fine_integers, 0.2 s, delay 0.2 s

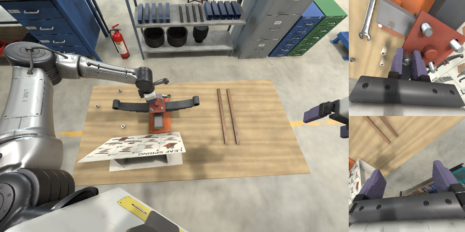R 530 -330 1237, 0 0 -100, 0 -100 0, 94. L 461 301 988, 0 0 -100, -69 -72 0, 18. Base. Camera 211 26 1596, 33 17 -93, 46 -89 0
52993,-33031,123699,-31416,3,-2,9400,46139,30056,98772,29171,-11657,42,1834,0,0,0

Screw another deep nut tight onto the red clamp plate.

52991,-33032,123693,-31416,4,0,9400,46141,30051,98775,29665,-10373,25,3334,6,-6,0
